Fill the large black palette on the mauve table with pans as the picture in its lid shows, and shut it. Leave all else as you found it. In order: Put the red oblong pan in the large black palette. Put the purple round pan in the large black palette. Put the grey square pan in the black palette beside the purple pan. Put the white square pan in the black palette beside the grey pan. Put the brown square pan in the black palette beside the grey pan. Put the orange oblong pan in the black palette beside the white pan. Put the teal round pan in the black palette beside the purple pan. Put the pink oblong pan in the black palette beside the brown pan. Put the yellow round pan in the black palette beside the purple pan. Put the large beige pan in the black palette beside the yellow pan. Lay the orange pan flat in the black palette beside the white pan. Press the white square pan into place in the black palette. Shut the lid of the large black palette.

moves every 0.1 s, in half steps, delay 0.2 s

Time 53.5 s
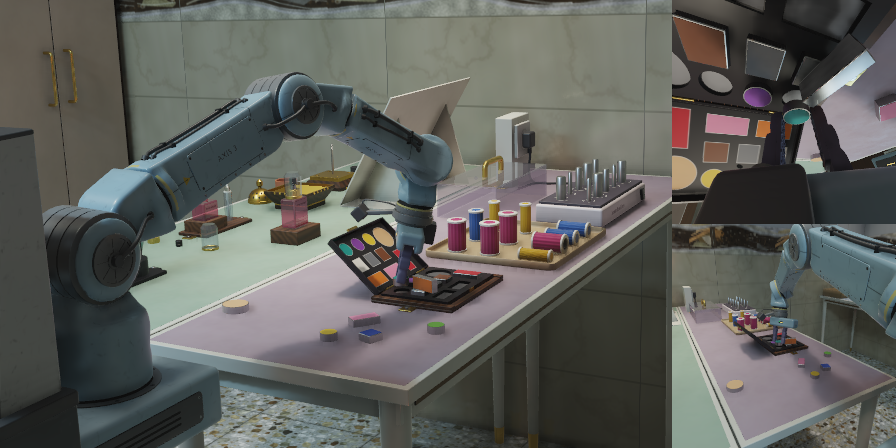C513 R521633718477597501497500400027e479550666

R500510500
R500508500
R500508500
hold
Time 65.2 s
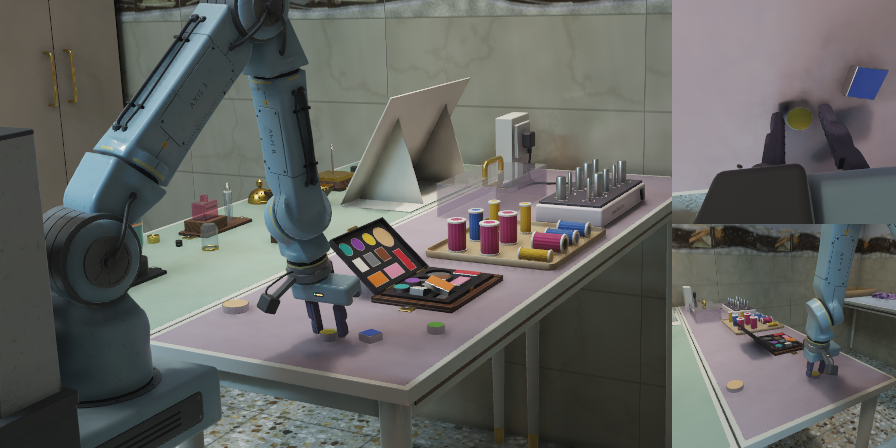C513 R488638668512597519585500447035e469510640

hold
R500500500500500500494
hold
R500498500
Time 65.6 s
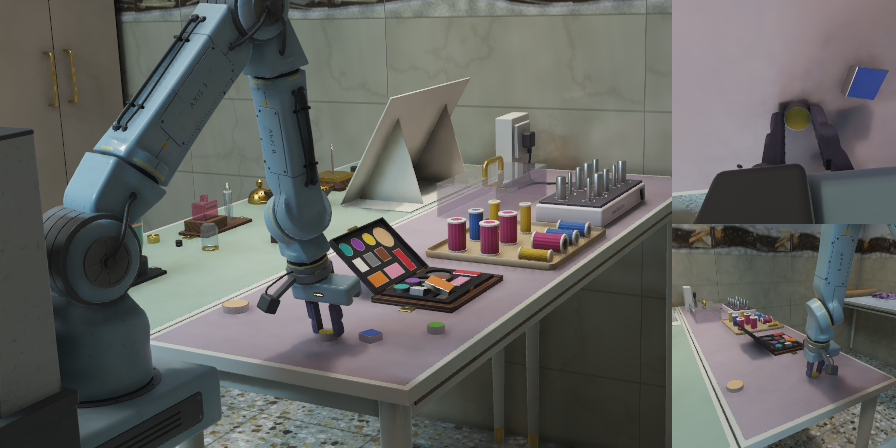C513 R488638668512597519585500447027e469510640

R502486501500498500500
R504472506500496500500
R513458520502486501500
R521452533502476501500
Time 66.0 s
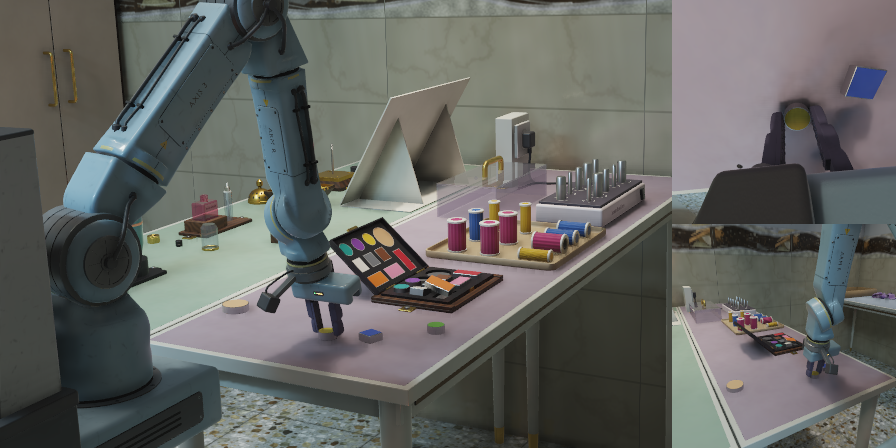C513 R488636669512597519586500448027e467508638

R537458552500470500500
R545472567500466500500
R551488577500464500500
R555496579500466500500
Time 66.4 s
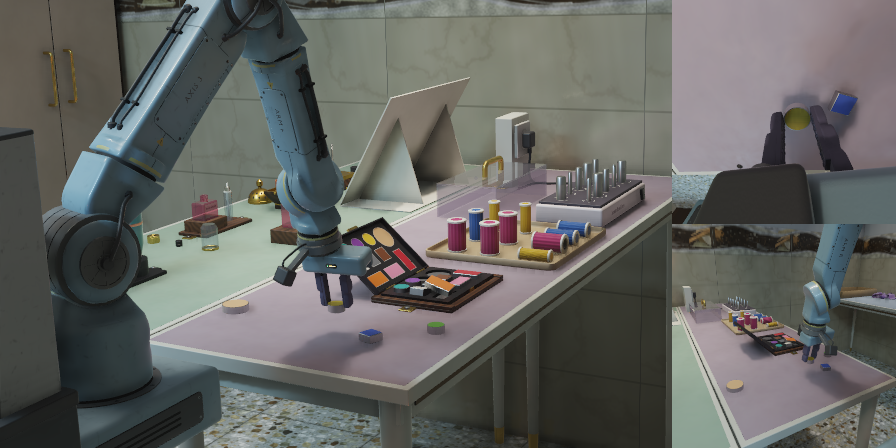C513 R495626680507597521595500469027e470506633

R555500581500466500500
R554500581500466500500
R554500581500466500500
R554502581502466501500
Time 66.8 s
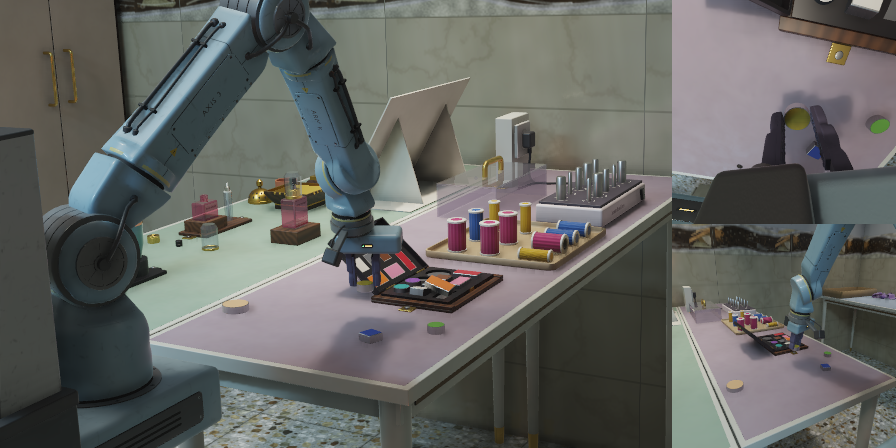C513 R507626697501598522600500495027e480517637

R554502581503464499500
R554504581501466498500
R548508578500466500500
R546514572500466500500
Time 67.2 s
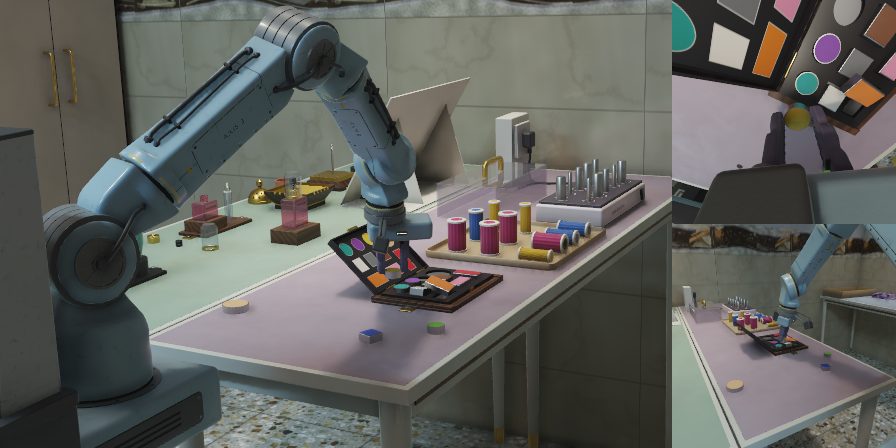C513 R517626713496597522598500518027e488532644

R542518559503468499500
R532520547503472499500
R522518531500482500500
R511512519500492500500
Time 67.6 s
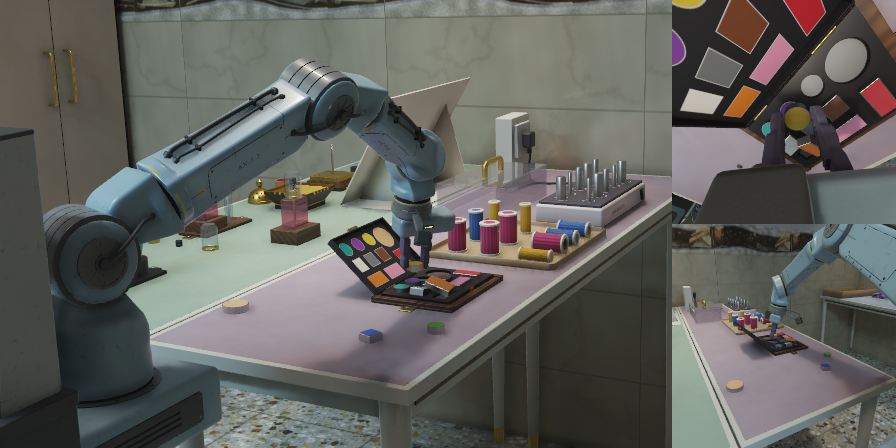C513 R527629727490597520591500542027e492551653

R504506509501496498500
hold
R500500500500500500500
hold
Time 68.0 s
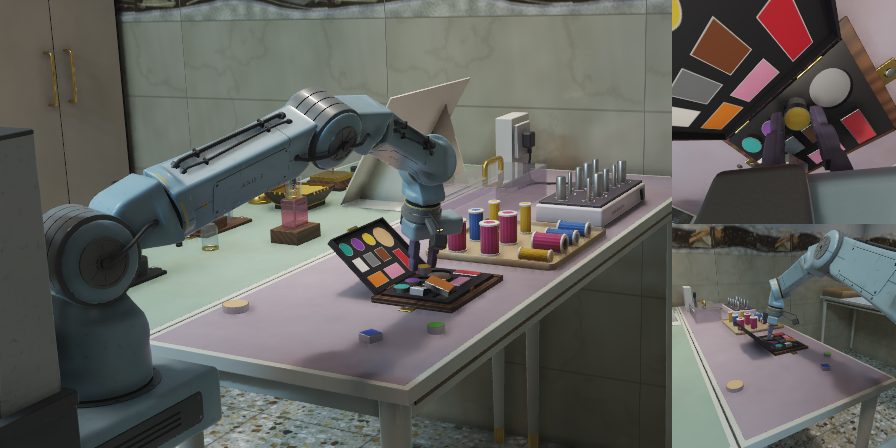C513 R529632731489597520588500548027e492556656

hold
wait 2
R499506502
R499514502
R499516502
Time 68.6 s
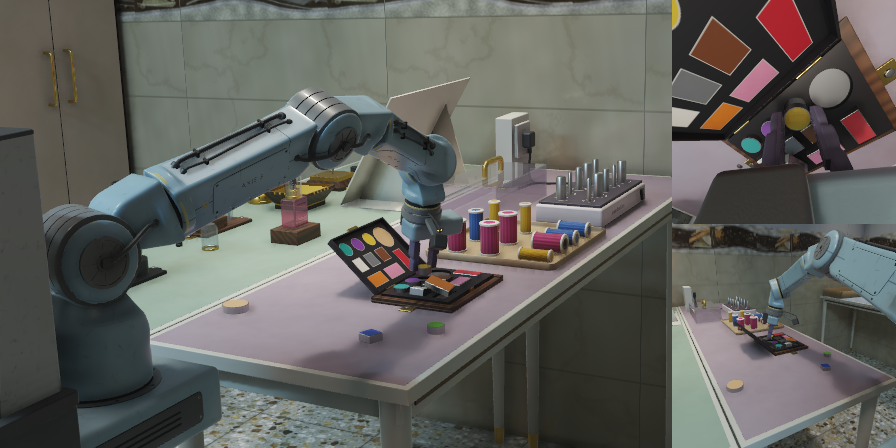C513 R529633731489597520588500547027e492556656

R500512500
R500510500
R500510500
hold
